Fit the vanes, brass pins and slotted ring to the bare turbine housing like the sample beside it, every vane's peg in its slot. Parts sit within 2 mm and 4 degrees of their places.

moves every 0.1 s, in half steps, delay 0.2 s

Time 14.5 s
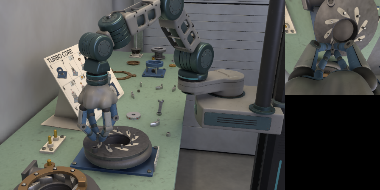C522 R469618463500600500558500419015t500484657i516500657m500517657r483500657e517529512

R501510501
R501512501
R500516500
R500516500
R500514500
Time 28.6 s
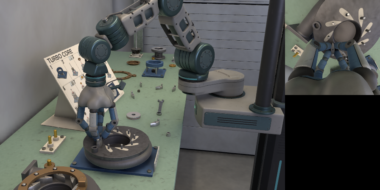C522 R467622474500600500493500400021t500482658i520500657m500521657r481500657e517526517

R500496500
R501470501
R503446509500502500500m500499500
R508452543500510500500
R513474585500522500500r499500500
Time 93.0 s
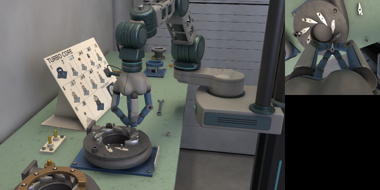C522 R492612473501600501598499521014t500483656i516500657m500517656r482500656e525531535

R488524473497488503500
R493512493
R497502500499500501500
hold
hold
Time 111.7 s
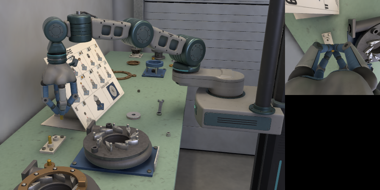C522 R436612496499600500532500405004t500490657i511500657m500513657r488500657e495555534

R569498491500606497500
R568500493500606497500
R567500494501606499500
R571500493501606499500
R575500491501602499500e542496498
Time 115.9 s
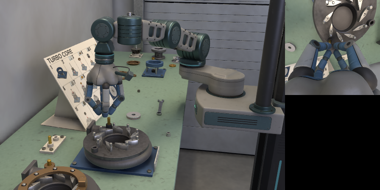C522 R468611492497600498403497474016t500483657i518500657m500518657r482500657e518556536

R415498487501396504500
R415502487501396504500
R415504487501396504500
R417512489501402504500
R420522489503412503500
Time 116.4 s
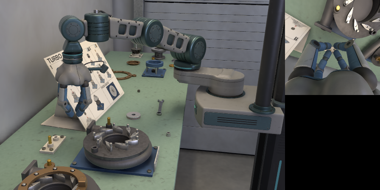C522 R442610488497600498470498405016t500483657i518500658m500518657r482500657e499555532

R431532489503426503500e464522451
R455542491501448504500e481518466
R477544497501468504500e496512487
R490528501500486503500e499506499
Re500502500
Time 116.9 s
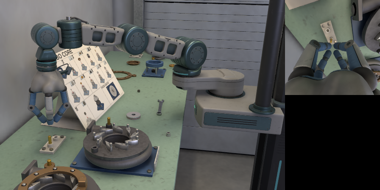C522 R427616485497600499531500405016t500483657i518500657m500518657r482500657e490559524

hold
hold
hold
hold
R500502500t500498500i502500500m500502500r499500500
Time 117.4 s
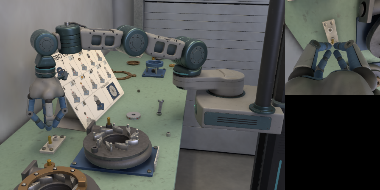C522 R425620486496600498537500407016t500483657i518500657m500518657r482500657e490560524

R500516503t500496500i504500500m500504500r497500500
R500532506
R500544506i502500500
R501546501
R500536500r499500500
R501526499
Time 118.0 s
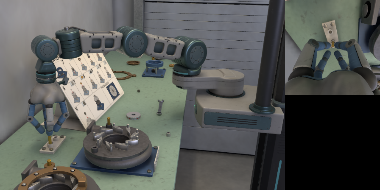C522 R425626486496600498537500407023t500479657i521500658m500521657r479500657e490562525

R500514500
R499504501
hold
hold
hold
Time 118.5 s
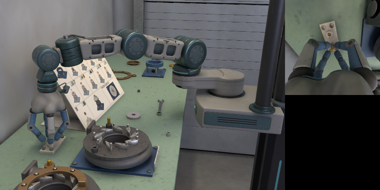C522 R425632486496600498537500407024t500479657i521500658m500521657r478500657e489564525

Rt500504500i495500500m500496500r505500500
hold
Rt500504500i495500500m500496500r505500500
Rt500504500i495500500m500496500r505500500
Rt500504500i495500500m500496500r505500500
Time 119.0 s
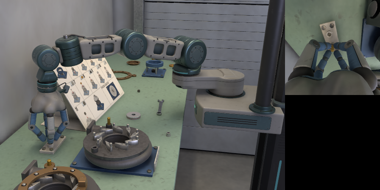C522 R425632486496600498537500407018t500482657i517500658m500518657r482500657e489564526

Rt500504500i495500500m500496500r505500500
Rt500504500i495500500m500496500r505500500
Rt500504500i499500499m500496500r500500499
Rt500501499i495500498m500498499r504500498
Rt500505497i488500494m500491495r511500494
Rt500509494i482500490m500485491r518500490
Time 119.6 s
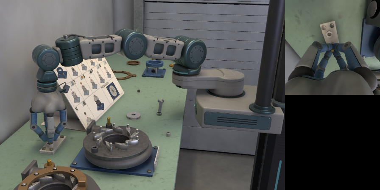C522 R425632486496600498537500407007t500487658i513500658m500513658r486500658e489563526

Rt500511494i481500489m500483490r519500489
R500484500
R500460500
R513434490500496500500
R534416475500492500500i481500489
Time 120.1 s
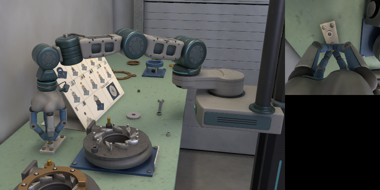C522 R425630486496600498537500407005t500489656i511500658m500512657r488500657e489563525

R562418451500486500500
R584440435500484500500
R600466425501482499500e554466481
R606484420501482499500
R606496420501482499500
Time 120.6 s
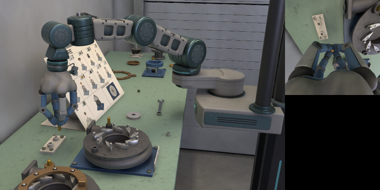C522 R440612475495600497546500411005t500489656i511500658m500512657r488500657e497551523

R600500422499484499500
R583504436499490499500
R554510458500494500500
R530512476
R513508490499498499500
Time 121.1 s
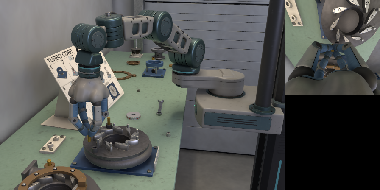C522 R465611457496600497557500418005t500489656i511500658m500512657r488500657e510546517

hold
hold
hold
hold
hold
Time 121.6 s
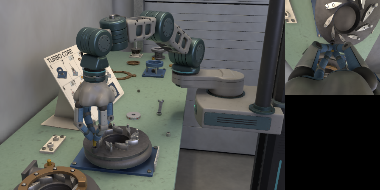C522 R467613455496600497558500419005t500489656i511500658m500512657r488500657e511547516

R499498501
R497498503
hold
hold
hold
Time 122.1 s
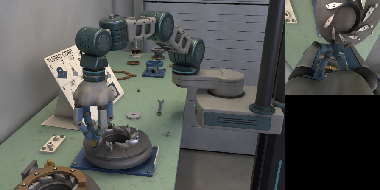C522 R467613455497600497558500419005t500489656i511500658m500512657r488500657e511547516

R500504500501500499500
R500508500503500497500
R500510500
R500510500
R501510501
R500512500
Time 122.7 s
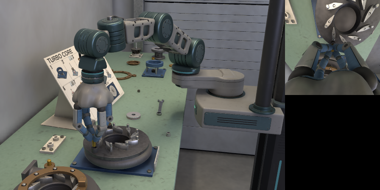C522 R467614455498600498558500419005t500489656i511500658m500512657r488500657e510547515

R500516500e499512501
R500514500
R501508501
hold
hold
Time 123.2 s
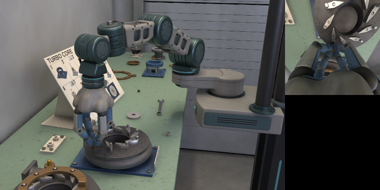C522 R467618455498600498558500419005t500489656i511500658m500512657r488500657e510549515

hold
Rt500505498i490500495m500492496r509500496
Rt500501500i499500500m500499500r501500500
Rt500498500i502500500m500502500r498500500
Rt500496499i504500499m500504499r496500499
Rt500489499i512500499m500510499r489500499
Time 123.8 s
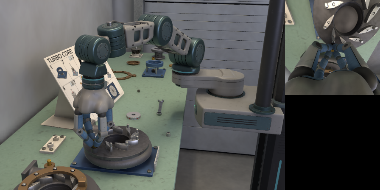C522 R467618455498600498558500419007t500488657i512500658m500513657r487500658e510549515

Rt500478500i524500499m500523500r477500499
R500500500t500471501i532500500m500531501r469500500
Rt500470502i536500500m500537501r464500500
Rt500463501i537500500m500538500r462500500
Rt500462500i538500500m500539500r461500500
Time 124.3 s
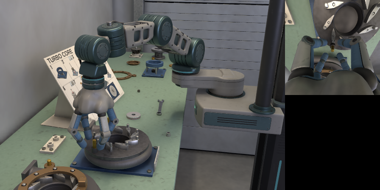C522 R467618455498600498558500419060t500460657i540500658m500539658r461500657e510549515

Rt500462499i536500499m500537499r464500500
hold
Ri514500499r487500499
hold
hold
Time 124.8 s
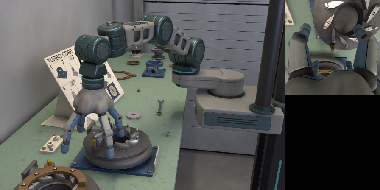C522 R467618455498600498558500419161t500407658i590500658m500591658r410500658e510549515

hold
R500486500
R500462500
R502456525500506500500
R507468571500516500500
R511484612499526499500
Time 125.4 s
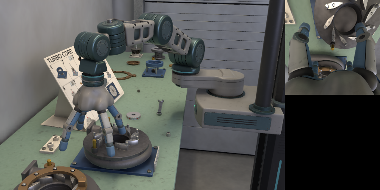C522 R467614455498600498558500419161t500406658i594500658m500594657r407500658e510548515

R512490627499534499500e525462615
R516496629500538497500e531462612
R519500629500540497500e534458604
R519500629500542497500e537458598
R519500629500546497500e540464595
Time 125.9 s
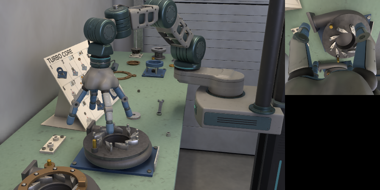C522 R469610482497600498537499407161t500406658i594500658m500594657r407500658e516538539

R521498628500550497500e542466593
R521498630500552497500e545468587
R519500629500554497500e547474583
R518500628500556497500
R519500629500556497500
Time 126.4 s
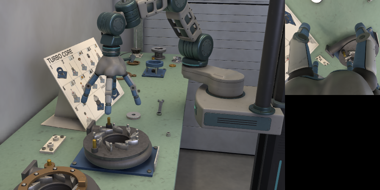C522 R475610519498600498489498401161t500406658i594500658m500594657r407500658e530526569

R518500628500558497500
R516500629500560497500
R516500629500562497500
R515500630500562497500
R514498629501562499500
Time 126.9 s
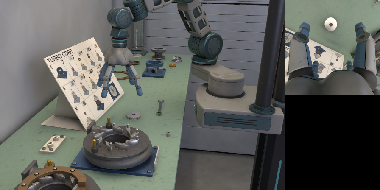C522 R479610550498600498444497417161t500406658i594500658m500594657r407500658e539521584

R511500629501562499500
R508500629501562499500
R505500629500562497500e519506543
R502500629500562497500e512508541
R502500629501562499500e508508540
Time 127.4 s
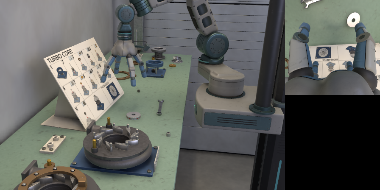C522 R481610584499600499408498461161t500406658i594500658m500594657r407500658e548519597

R498500630500562500500e502508542
R495500630500562500500e491516545
R492500630501560499500
R488500629501556499500
R485500628501556499500
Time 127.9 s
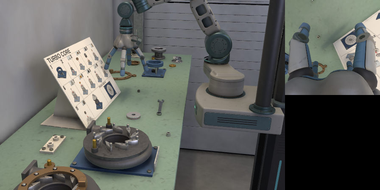C522 R481610618499600499402499517161t500406658i594500658m500593658r407500658e549521609

R482500628503554500500
R478502627501552501500
R474502625501548501500
R471506625503546500500e448558559
R468516623503542500500
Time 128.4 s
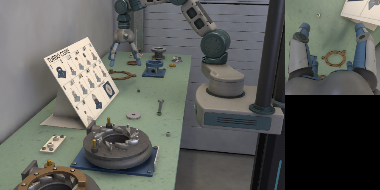C522 R477610652500600499423500563161t500406658i594500658m500593657r407500658e540528623

R466532620501540501500
R467552604501536501500
R472576580503530500500
R479580551503522500500
R487570524503514500500
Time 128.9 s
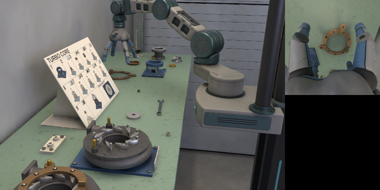C522 R469616684500600499453501588161t500406658i594500658m500593657r407500658e525548639

R493548507501508501500
R496522499501502501500
hold
R499500499
hold
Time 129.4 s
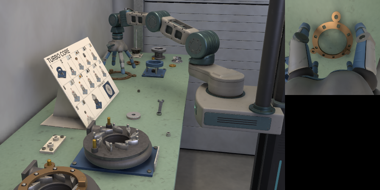C522 R466631691500600499464501593161t500406658i594500658m500593657r407500658e519560642

hold
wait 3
R501500499
hold
hold
hold
